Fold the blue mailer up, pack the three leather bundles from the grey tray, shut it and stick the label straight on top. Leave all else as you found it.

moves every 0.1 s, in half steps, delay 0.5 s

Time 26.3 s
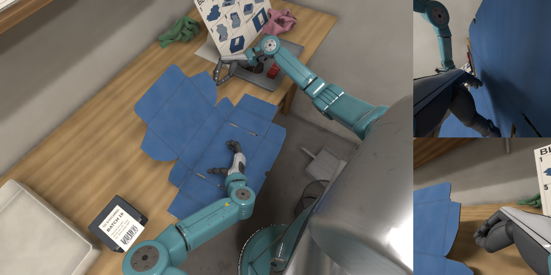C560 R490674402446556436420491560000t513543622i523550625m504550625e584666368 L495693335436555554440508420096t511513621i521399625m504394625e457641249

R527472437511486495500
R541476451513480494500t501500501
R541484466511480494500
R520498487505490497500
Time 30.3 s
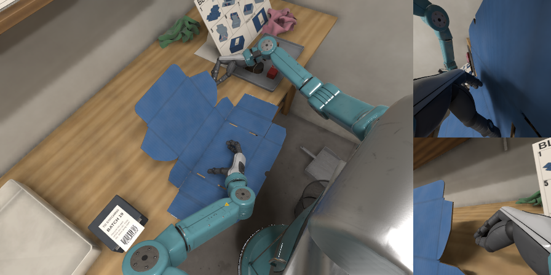C560 R493675407446554436421492560000t513543622i522550626m504550625e583664370 L495693335436555554440509420096t511513621i521399626m504394625e457641249

hold
hold
Rt501500500
Li507511502
hold
Li507512502
hold
Ri500500499
hold
hold
hold
Ri500499500
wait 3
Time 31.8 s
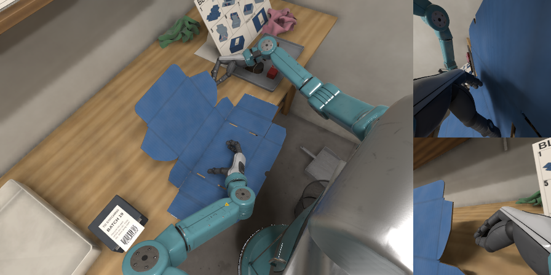C560 R493675407446554436421492560000t513543622i522550625m504550625e583664370 L495693335436555554440509420096t511513621i521399625m504394625e457641249

hold
Li506512503
hold
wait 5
Li507511502
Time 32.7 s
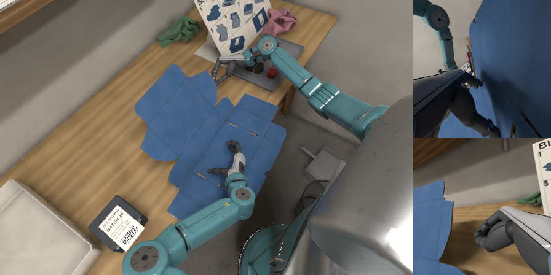C560 R493675407446554436421492560000t513543622i522551625m504550625e583664370 L495693335436555554440509420096t511513621i521399625m504394625e457641249

hold
hold
Ri499498500
Li506511502
Rt501501500 Li506512502
Ri500498499
Rt501501500
hold
Li506512503
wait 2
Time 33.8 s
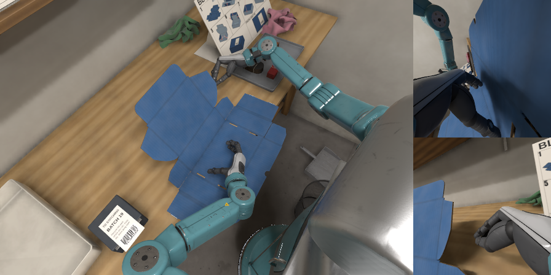C560 R493675407446554436421492560000t513542622i522550626m504550625e583664370 L495693335436555554440509420096t511513621i521399625m504394625e457641249

hold
hold
Li506511502
hold
hold
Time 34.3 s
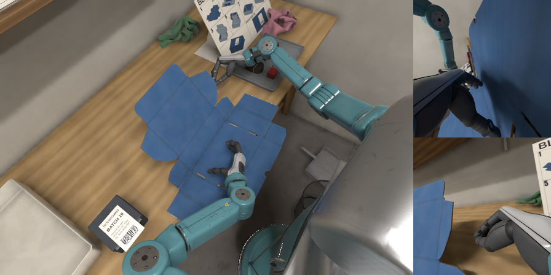C560 R493675407446554436421492560000t513543622i522550625m504550625e583664370 L495693335436555554440509420096t511513621i521399625m504394625e457641249

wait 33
R532488501513492506500 L499500496
R565476497527486510500 L499482496e493472505
R580474493533484513500 L498480498491500495500e493468505
R576476489533484513500 L498488500489498490500t501500501i503506501e494474501
R569480484533484513500 L498494500490498486500t495503500i496490498e494480499
R566484479533482513500 L498496502488498484500t496503500i495485497
R561490470533482511500 L498496502488498482500t499503500i494486497
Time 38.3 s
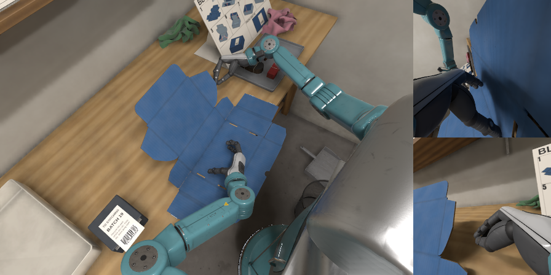C560 R499673407447558439418483555000t513543622i522550625m504550625e588664369 L495691335437557553440507420095t517509622i525405627m504394625e456639249

R555492466533482513500 L498496502488498482500t500502500
R547498454533482513500 L496498501488498482500
R542502449531484512500 L496498501488498482500
R538506445531484512500 L496498501488498482500
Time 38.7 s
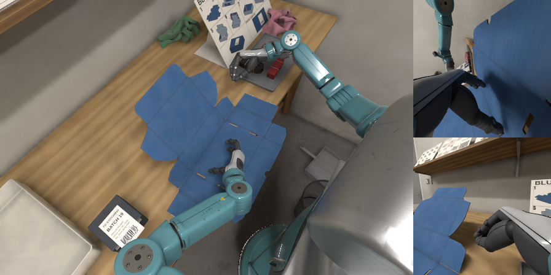C560 R514669404447567448415464539000t513543622i522550625m504550625e601666367 L495690335442566547442507419096t515511623i524401626m504394625e455634249

R537510441533482513500 L498498502488498484500
R535514438533482511500 L497500504488496484500
R535518436531482511500 L495498503488496482500
R535520436531482512500 L496498501488498482500
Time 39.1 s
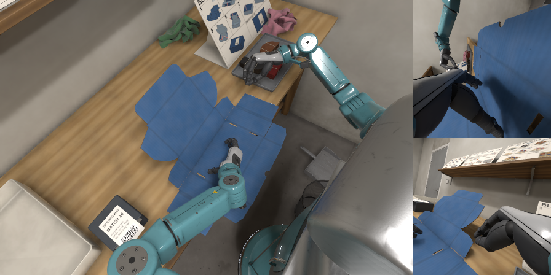C560 R525668396446574459416449518000t513543622i522550625m504550625e610670360 L494690335450577541444507418096t515513623i521396625m504394625e453631248

R534522434533482513500 L496500501488498482500
R534522434533484513500 L496500501488498484500
R534522434531484512500 L496500501488498484500e501472506
R532522434531482512500 L496500501488498484500
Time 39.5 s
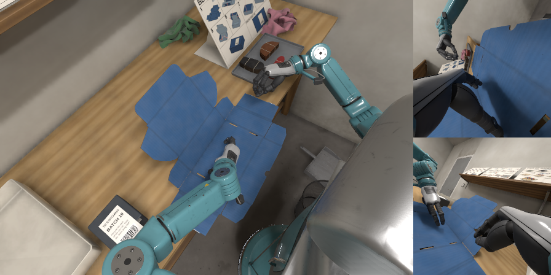C560 R533671384444577471420440495000t513543622i522550625m504550625e617676350 L494690335460585533446507416096t515513623i521396625m504394625e453627248

R532524434533482511500 L495498503488498482500
R534522434533482511500 L496498501488498482500
R536522430533482511500 L496500501488498482500
R537522428531482512500 L496500501488498484500
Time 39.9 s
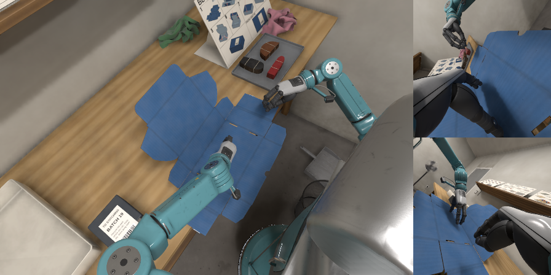C560 R540675370439577483428437471000t513543622i522550625m504550625e622681336 L494690335470592525448506415096t515513623i521396625m504394625e453623249

R535522428531484512500 L495500503488498484500
R530526432533484513500e524486421 L496500501488498482500
R524530435533482511500e538470431 L498500502488498482500
R515532441533482511500e546460448 L498500502488498484500
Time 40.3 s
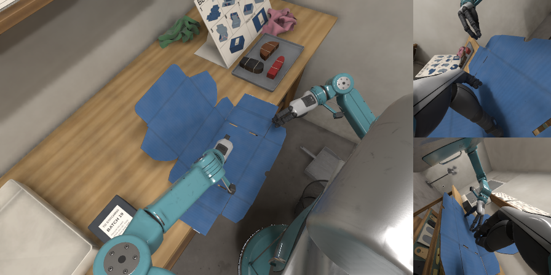C560 R547680357434575494438441448000t513543622i522550625m504550625e627683320 L493690335482597516450506413096t515513623i521396625m504394625e453618250

R503538448533484513500e544458460 L500500502488498484500
R487558452531484512500e538464475 L498504500492498489500
R471572451529484510500e522478487 L498508502
R460570454527486510500e510490497 L498514500
